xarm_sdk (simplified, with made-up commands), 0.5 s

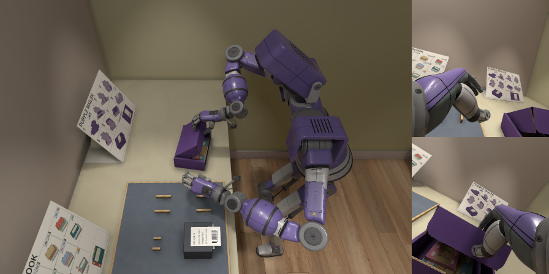R 472 -106 989, 42 3 -91, 90 -15 42, 36, tips 15 20 124, 20 70 125, 4 72 125, -13 71 122. L 491 178 1010, 39 -78 -49, -89 -17 -43, 45, tips 16 -16 124, 21 -77 125, 4 -77 125, -13 -77 122. Base. Camera 447 903 2048, 0 -67 -74, -100 -1 1
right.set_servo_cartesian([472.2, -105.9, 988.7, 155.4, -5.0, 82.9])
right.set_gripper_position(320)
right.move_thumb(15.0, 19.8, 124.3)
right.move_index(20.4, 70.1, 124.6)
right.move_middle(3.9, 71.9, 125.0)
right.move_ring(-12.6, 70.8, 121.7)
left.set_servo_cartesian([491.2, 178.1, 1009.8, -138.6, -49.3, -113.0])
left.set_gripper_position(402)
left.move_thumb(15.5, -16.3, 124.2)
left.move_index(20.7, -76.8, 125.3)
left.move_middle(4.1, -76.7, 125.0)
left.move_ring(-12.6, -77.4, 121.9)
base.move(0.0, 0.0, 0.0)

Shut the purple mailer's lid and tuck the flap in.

right.set_servo_cartesian([451.8, -101.5, 947.0, 134.8, -4.2, 84.5])
right.set_gripper_position(182)
right.move_thumb(15.0, 28.0, 123.3)
right.move_index(20.4, 68.0, 124.4)
right.move_middle(3.9, 69.9, 125.0)
right.move_ring(-12.5, 69.8, 121.6)
left.set_servo_cartesian([435.2, 252.9, 1006.0, -130.3, -31.7, -106.3])
left.set_gripper_position(403)
left.move_thumb(15.4, -16.6, 124.2)
left.move_index(20.6, -76.8, 125.2)
left.move_middle(4.1, -76.7, 124.9)
left.move_ring(-12.8, -77.6, 122.1)
